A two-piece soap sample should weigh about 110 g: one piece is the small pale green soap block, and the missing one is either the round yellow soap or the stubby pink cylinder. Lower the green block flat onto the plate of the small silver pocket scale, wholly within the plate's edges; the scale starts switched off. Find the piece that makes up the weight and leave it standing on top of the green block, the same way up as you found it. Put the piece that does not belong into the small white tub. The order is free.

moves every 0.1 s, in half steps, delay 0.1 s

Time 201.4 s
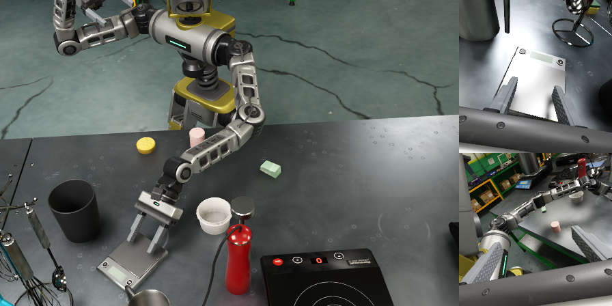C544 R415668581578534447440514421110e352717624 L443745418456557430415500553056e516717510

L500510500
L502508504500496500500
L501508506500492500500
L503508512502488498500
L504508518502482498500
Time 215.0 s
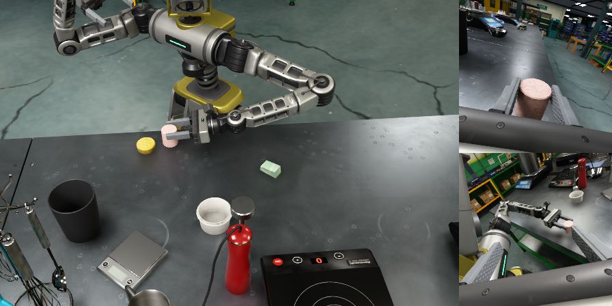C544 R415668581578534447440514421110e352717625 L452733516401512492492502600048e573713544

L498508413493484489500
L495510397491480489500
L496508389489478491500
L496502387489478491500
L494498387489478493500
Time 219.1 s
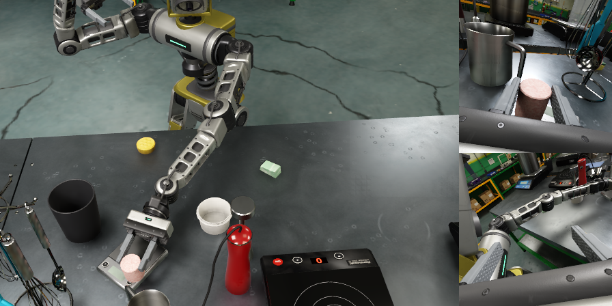C544 R415668582578534447440514421110e352717625 L441735398466520408406501535048e495713511

L503484508500498502500
L503482516494498501500
L504486522486496505500
L506494527483494507500
L504496522486496505500
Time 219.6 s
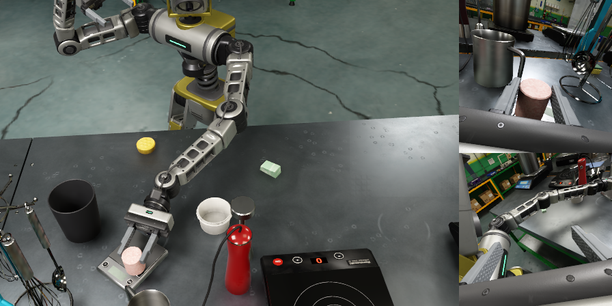C544 R415668581578534447440514421110e352717625 L442732403469513406405500532048e505714510

L503496514490498503500
L501498506
hold
L500500500
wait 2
L498500498502500500500
L499500494504502498500
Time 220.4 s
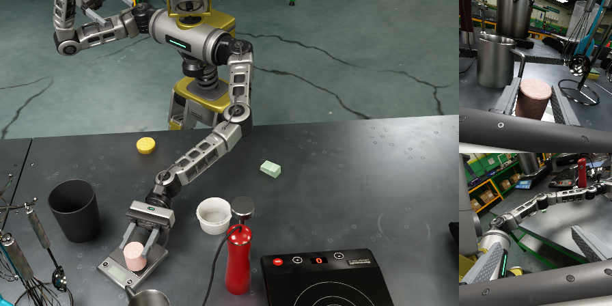C544 R415668581578534447440514421110e352717625 L442732405469508405405500531048e507716510

L497500488510502495500
L498502482517504493500
L496502480519504494500
L498504480517504493500
L495506484514502495500
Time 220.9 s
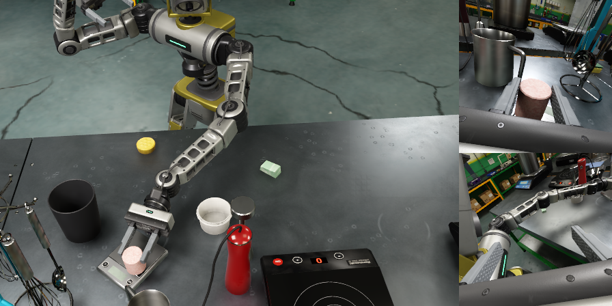C544 R415668581578534447440514421110e352717625 L442732401467519407406500533048e502711510

L497508488510502497500
L497508492
L500512496
L500514498
L500514500
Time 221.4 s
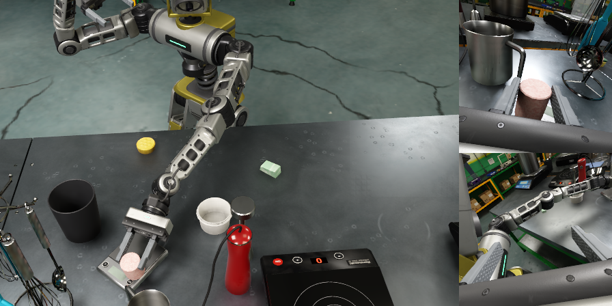C544 R415668581578534447440514421110e352717625 L441734398467527410406501535048e493710511

L498510502
hold
L500510500
hold
hold
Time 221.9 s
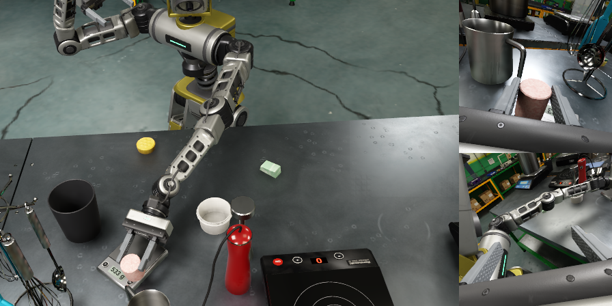C544 R415668582578534447440514421110e352717625 L441735398466526409406501535048e491711512

L500508502
L502500502
L502492504
L503484510500498502500
L503482514494498503500
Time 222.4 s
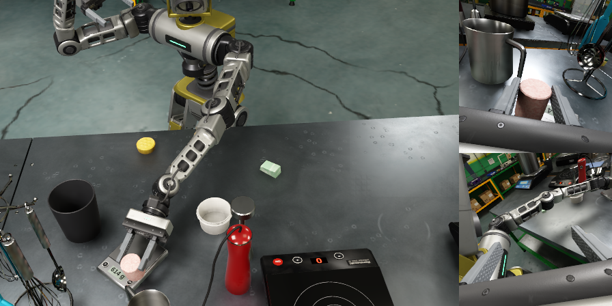C544 R415668581578534447440514421110e352717625 L441734398467527410406501535048e493710511

L506488519488496505500
L504496522484496505500
L502500522483496507500
L502504518486496505500
L503508512490498503500
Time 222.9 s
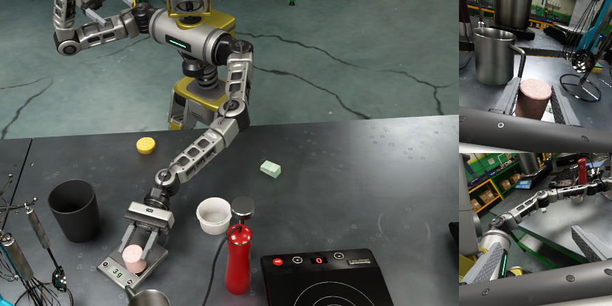C544 R415668581578534447440514421110e352717625 L442732403469516406405500531048e505712509

L501512506494500501500
L500514502
L498512500500500500527
hold
hold
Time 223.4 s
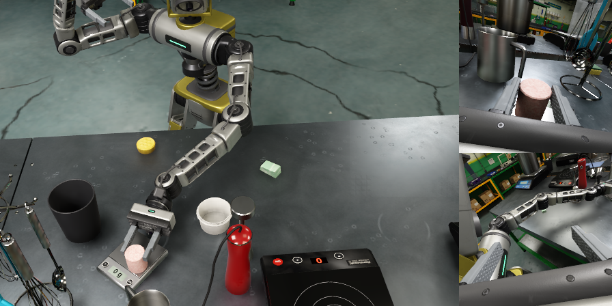C544 R415668582578534447440514421110e352717625 L443735405470511405405500530048e507715510

L500506500
hold
hold
hold
hold
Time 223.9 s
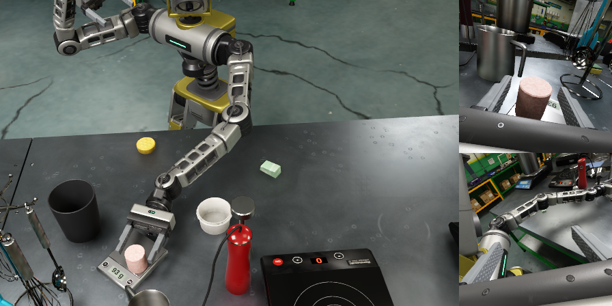C544 R415668582578534447440514421110e352717625 L442736405470511405405500531075e507716510

L501494506
L504488518
L511480535
L518472550500502500517
L518460566502508500500e580466505
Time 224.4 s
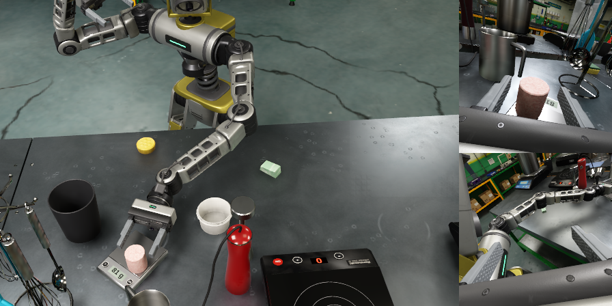C544 R415668581578534447440514421110e352717625 L444733409470511405405500531075e512714509

L517454578502516498500
L512458573504522498500
L509464561504522498500
L504476543502518498500
L502486526502512500500
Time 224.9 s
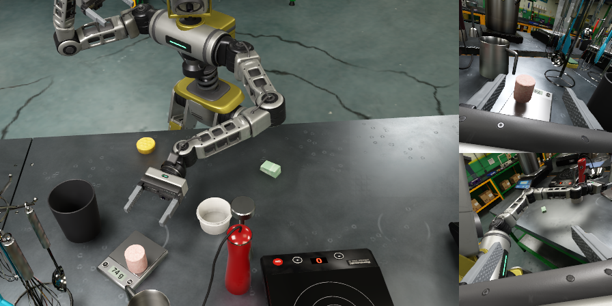C544 R415668582578534447440514421110e352717624 L447723427457514411410500544092e533706513

L499494510
L500498502
hold
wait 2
L506496501
L514492501498502502500
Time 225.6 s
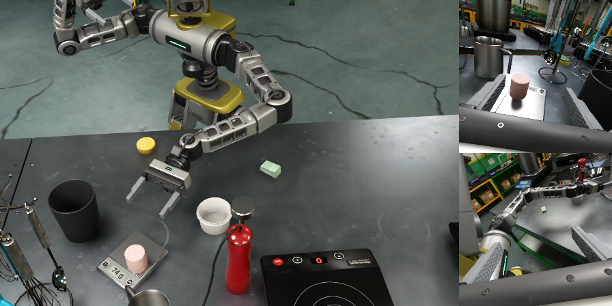C544 R415668581578534447440514421110e352717624 L448721431452514413412500548092e537705514

L524488502495504506500
L534486503495506510500
L541482508495510510500e546500522
L551480513493512509500e556498529
L559478519493512509500
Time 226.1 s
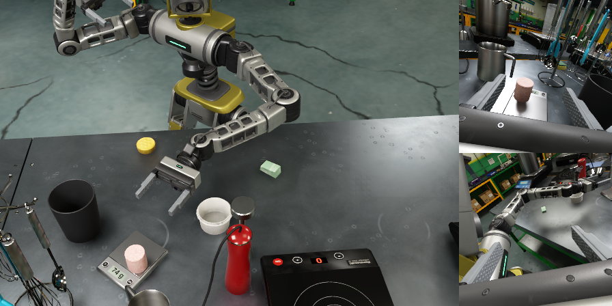C544 R415668581578534447440515421110e352717624 L455718432447509415415497552092e544706517

L566480526495514510500
L571482534495516508500
L574486545496516504500
L578494553498516500500
L579500561502518496500
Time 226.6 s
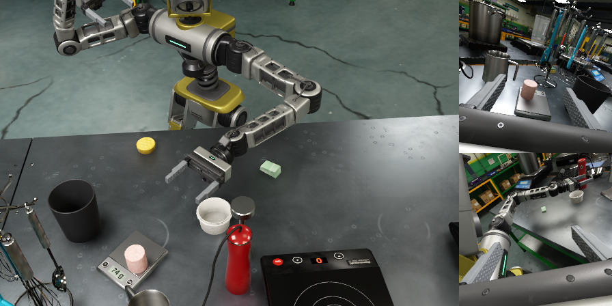C544 R415668581578534447440514421110e352717625 L475713441435500424424494565092e566708534

L580508567505516492500
Re500502500 L580518573507514489500e556506589
L580528575511512485500e550508595
L581538578516508481500e542502596
L579544579516504479500e533502599
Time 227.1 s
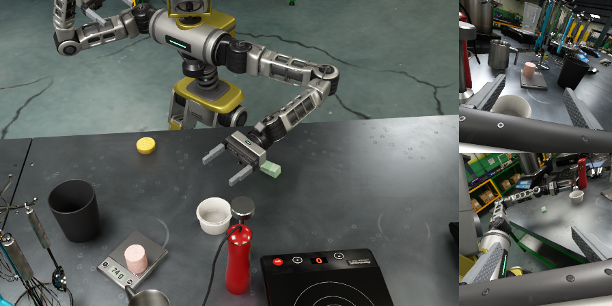C544 R415668581578534447440514421110e352717624 L495716458427510432432496573092e578709553

L577548577518500478500e527502601
L578548573520496476500e518500594
L576548569522492476500e508496587
L571548565522490478500e505498583
L565542560520488480500e499500574
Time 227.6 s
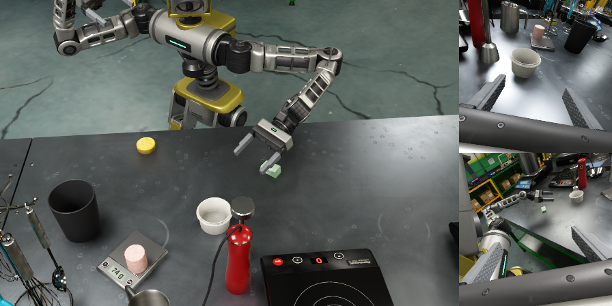C544 R415668581578534447440514421110e352717624 L516729479433537435430498571092e584708579

L557538553518488482500e496498566
L550532545516488483500e493498552
L541524538513490485500e492498539
L532518527511492489500e495498530
L520512518507494493500e496498518
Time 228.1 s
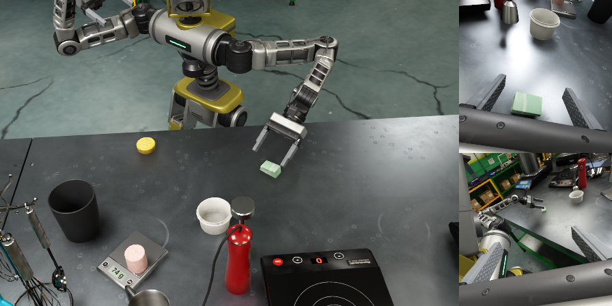C544 R415668581578534447440514421110e352717624 L531738493448557436422500563092e584708596

L509506509e499498508
hold
hold
hold
L498510496500500500491
L497522494
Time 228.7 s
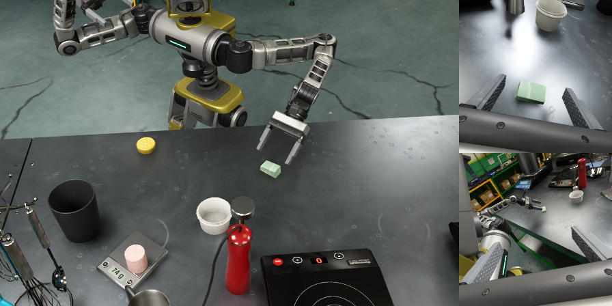C544 R415668581578534447440514421110e352717624 L533740495452560436420500560092e583708598

L493538489
L491548487500502500500
L493542487
L497526492
L496512498
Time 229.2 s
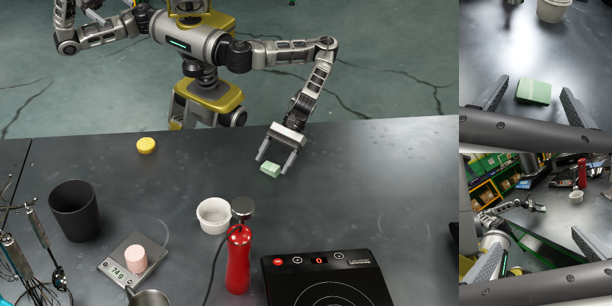C544 R415668581578534447440514421110e352717624 L532749492451560437421500561083e584709594

L498504500
hold
L500500500500500500465
hold
hold
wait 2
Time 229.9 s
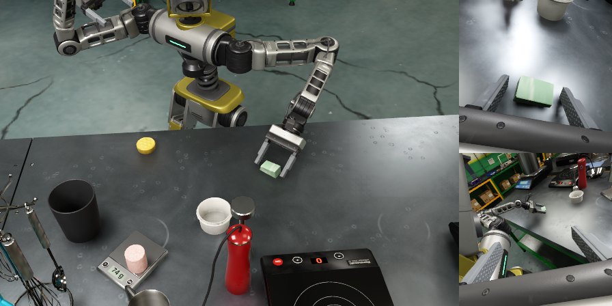C544 R415668581578534447440514421110e352717624 L531751492451560437421500561078e584708593

hold
hold
hold
L500490500
L500478500
L498466498
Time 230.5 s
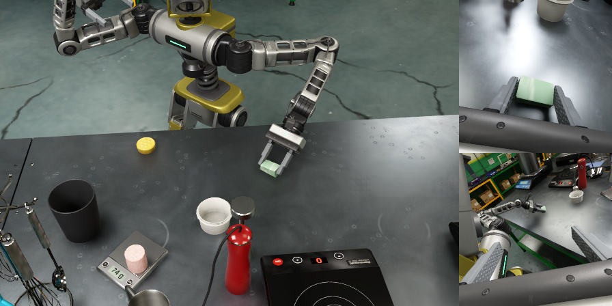C544 R415668581578534447440514421110e352717624 L531748492451560437421500561056e584708594

L493460493e501496492
L479462486
L468466475
L449466461
L434464448e500478416
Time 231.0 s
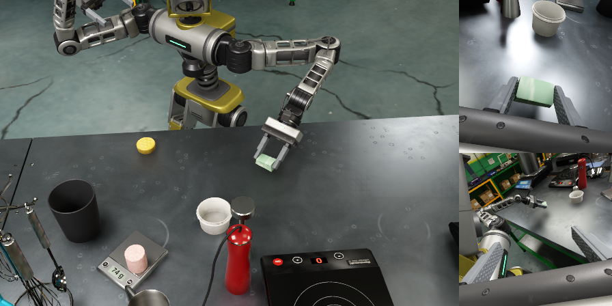C544 R415668582578534447440514421110e352717624 L526739488451560437421500561056e584705589

L423462441500498500500e491486397
L417462438e484496390
L415466436
L415470436
L413478436500498502500
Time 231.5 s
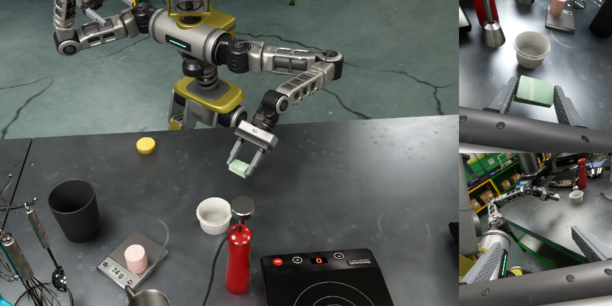C544 R415668582578534447440514421110e352717625 L505730471452561437421500561056e581702562

L414482434
L412490434
L412498434
L412506434498498500500
L414512434
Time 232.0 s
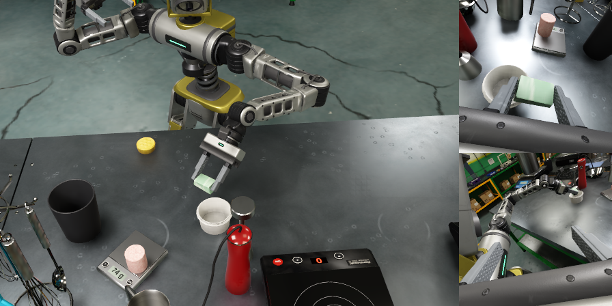C544 R415668581578534447440514421110e352717625 L481727454452560436420499560056e566707534

L414518434
L416524434
L416528434e406512447
L419532439
L431528446498498500500
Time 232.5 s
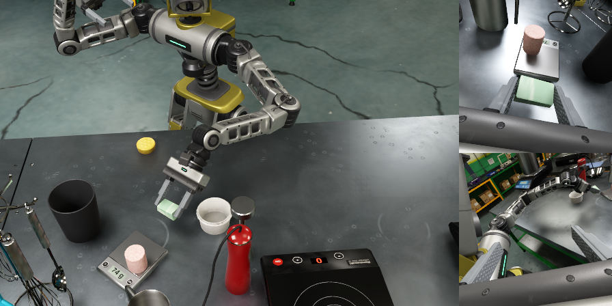C544 R415668581578534447440514421110e352717625 L457733436452560436420500559056e542712516

L444526455
L463518469
L480510482
L493504491
hold
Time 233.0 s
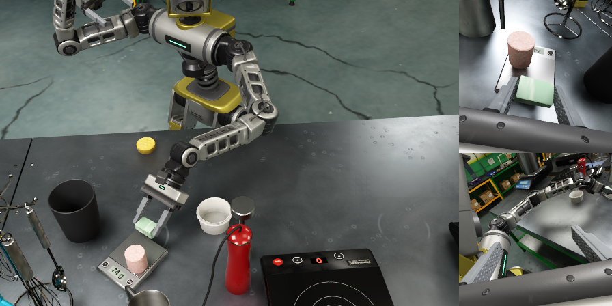C544 R415668581578534447440514421110e352717624 L446738427453560435419500559056e525714511

hold
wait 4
L502498498
hold
hold
hold
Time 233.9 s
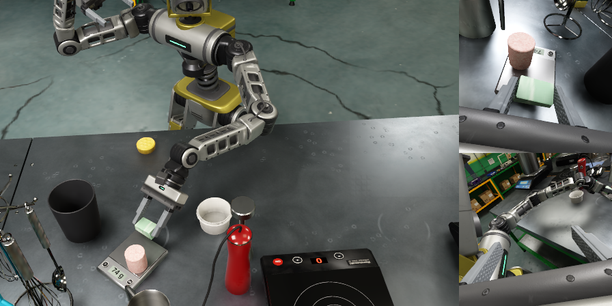C544 R415668581578534447440514421110e352717624 L446738427453560435419500559056e525714511

L495504493
L487508485
L480516476
L477522470
L484524478
L493522489
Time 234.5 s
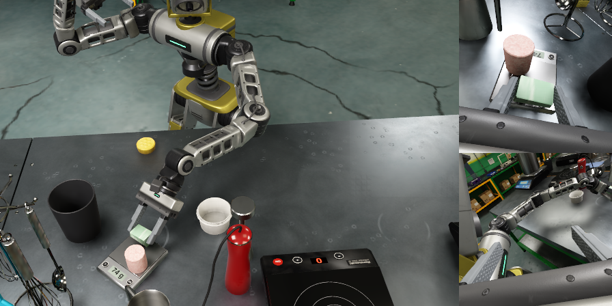C544 R415668581578534447440514421110e352717624 L442741422453560435419500559056e518715510

L498514496
L500510500500500500521
L500506500
hold
L500500500
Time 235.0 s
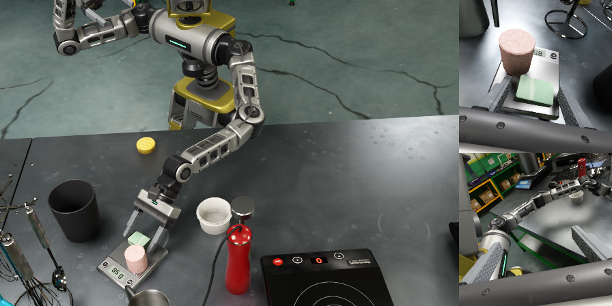C544 R415668581578534447440514421110e352717624 L441745421453560435419500559077e516717510

hold
hold
hold
L502492502
L505484507
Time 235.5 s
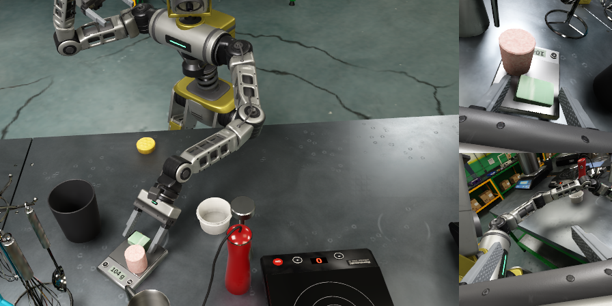C544 R415668581578534447440514421110e352717624 L441745421453560435419500559077e516716510

L509468511
L511456517500502500500
L509452517496510504500
L507454515491516509500
L505462510489518509500
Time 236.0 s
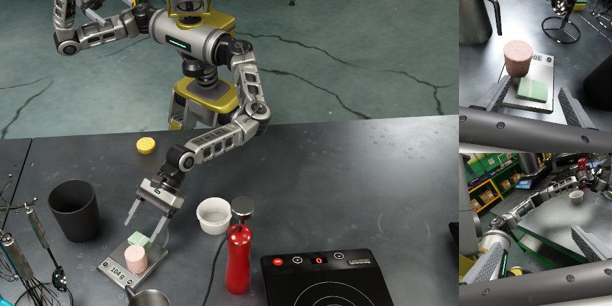C544 R415668582578534447440514421110e352717624 L443736424451559436421500561077e521714510

L503470510489516507500
L499480508493512505500
L500488504496508504500
hold
L500500500
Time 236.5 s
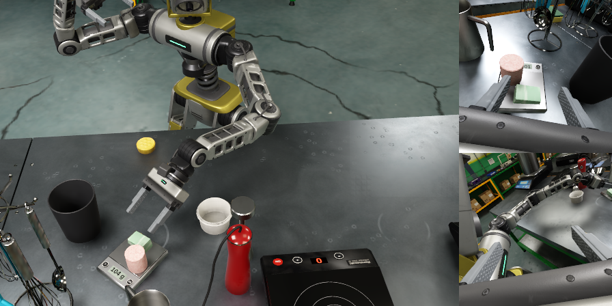C544 R415668581578534447440514421110e352717624 L444729426439550438429500570077e527714511

L500500500
hold
hold
hold
hold
L498502500
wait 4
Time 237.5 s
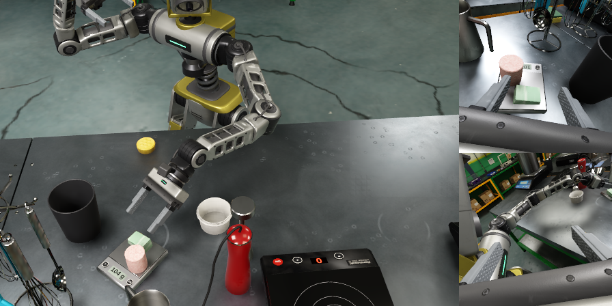C544 R415668581578534447440514421110e352717624 L444729426439550439429500571077e527714511

L498498502500502502500
L491496505500504504500
L481494508497508506500e500496500
L469490513493514509500e500496500
L462482517491518513500e500496500
L460476519490518517500e498502500
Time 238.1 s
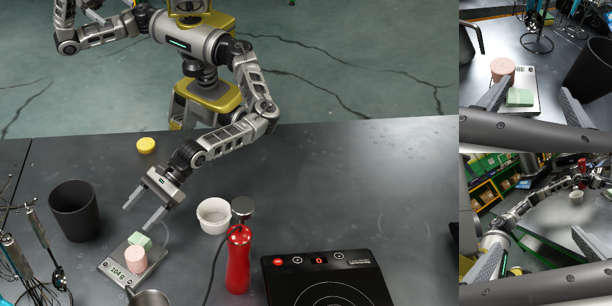C544 R415668581578534447440514421110e352717624 L439728428432545442435499576077e527714511

L458470518488518521500e498498500
L458468516484516525500e496498498
L463460511482512526500e496502500
L471460505482506526500e496504500
L482460496483498529500e494502497
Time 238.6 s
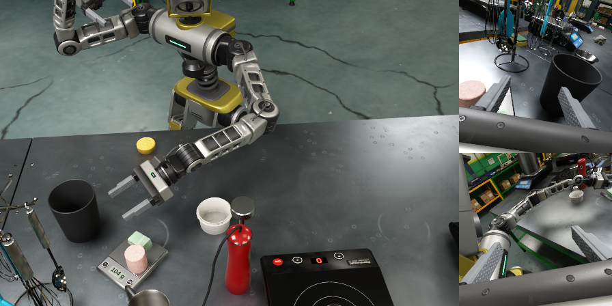C544 R415668581578534447440514421110e352717624 L428718432417521448447498585077e526714511

L493464485484490527500e496502500
L504472476484484523500e496500500
L515480467488478519500
L528492460493470513500
L534506459495466508500e496500500
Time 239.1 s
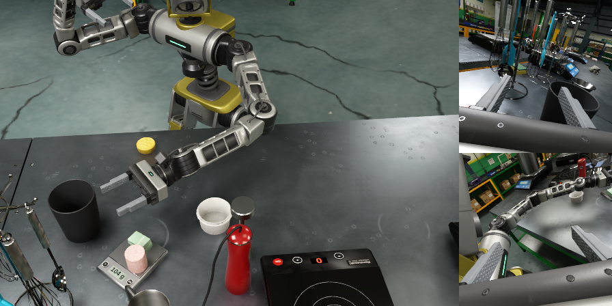C544 R415668581578534447440514421110e352717624 L428711427422498438438497578077e524714511

L540518459500466502500e496506500
L542532462504466496500e496504500
L541538468507468493500e494500497
L538540475509472491500e498502500
L534540481511476489500e498498500
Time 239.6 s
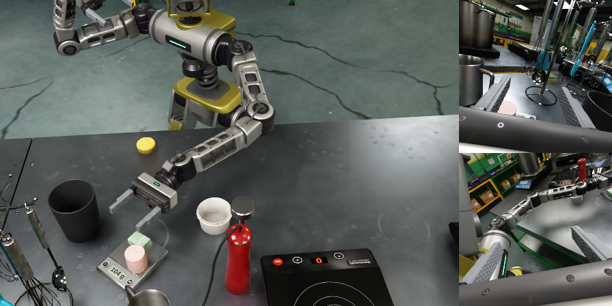C544 R415668581578534447440514421110e352717624 L439717417444498417417496556077e523714511

L529538485511480489500e494498497
L521530490509486491500e494500497
L514522495507490495500
L508514497504494496500
hold
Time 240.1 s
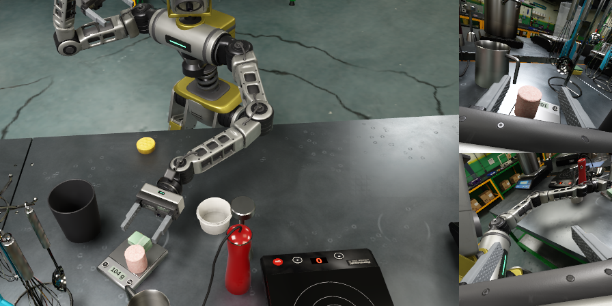C544 R415668581578534447440514421110e352717625 L446726414459509409409500541077e523714511

hold
hold
hold
L497506494
L493514485
L488526473
